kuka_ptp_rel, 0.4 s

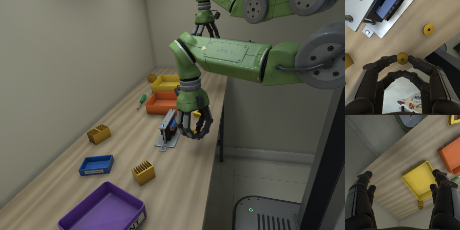R joints 35 -19 89 48 108 161 16, 407 -430 229, 0 0 -100, 55 84 0, 126, tips 18 -74 147, 18 74 147, -18 74 147, -18 -74 147. L joints -21 -48 80 63 41 -123 110, 346 102 63, -6 5 -100, -69 -72 0, 18, tips 19 17 146, 18 -17 147, -18 -5 143, -18 6 142. Torso joints 772. Base. Camera 212 621 435, 32 -81 -49, -95 -31 -11

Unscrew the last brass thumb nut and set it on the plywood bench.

R: PTP_REL {A1 0.10, A2 -0.39, A3 0.29, A4 0.18, A5 -0.01, A6 0.05, A7 -0.14}
L: PTP_REL {A1 -0.59, A2 2.41, A3 -6.41, A4 -0.95, A5 -4.53, A6 7.69, A7 -5.55}
L: GRIP(21.3)
L: SET_thumb({thumb_x -0.1, thumb_y 16.3, thumb_z 6.8})
L: SET_index({index_x 0.5, index_y -24.2, index_z 9.8})
L: SET_middle({middle_x 0.0, middle_y -13.5, middle_z 6.1})
L: SET_ring({ring_x 0.0, ring_y 13.6, ring_z 6.0})
